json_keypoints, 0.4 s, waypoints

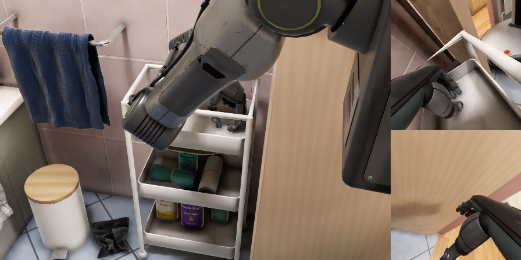R 447 -408 678, 0 0 -100, 100 0 0, 114, tips 18 -13 147, 25 124 148, 5 125 149, -15 125 145, -33 123 122. L 524 431 539, 0 3 -100, -12 99 3, 14, tips 18 -40 148, 28 -72 149, 8 -70 149, -12 -48 78, -25 -47 71. Camera -431 242 1254, 76 22 -61, 28 -96 0
{"right": {"points": [447.4, -407.7, 797.6, 380.1, -407.7, 677.7, 514.3, -407.7, 677.5], "thumb": [17.7, -12.6, 147.0], "index": [25.1, 124.1, 148.4], "middle": [4.7, 124.6, 149.1], "ring": [-14.9, 125.1, 144.7], "little": [-33.4, 122.9, 122.4]}, "left": {"points": [523.8, 427.4, 658.5, 521.5, 447.8, 539.1, 525.6, 414.2, 538.0], "thumb": [18.1, -39.6, 148.0], "index": [28.3, -72.1, 149.0], "middle": [7.8, -70.4, 148.8], "ring": [-11.7, -48.4, 78.1], "little": [-25.0, -46.7, 70.9]}}

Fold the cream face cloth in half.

{"right": {"points": [447.4, -407.4, 797.8, 380.2, -407.4, 677.8, 514.4, -407.4, 677.7]}, "left": {"points": [523.3, 428.3, 655.7, 521.6, 442.4, 536.1, 524.0, 422.6, 535.4], "thumb": [18.1, -46.6, 148.1], "index": [28.3, -63.7, 149.1], "middle": [7.8, -62.0, 148.8], "little": [-24.7, -46.7, 71.1]}}
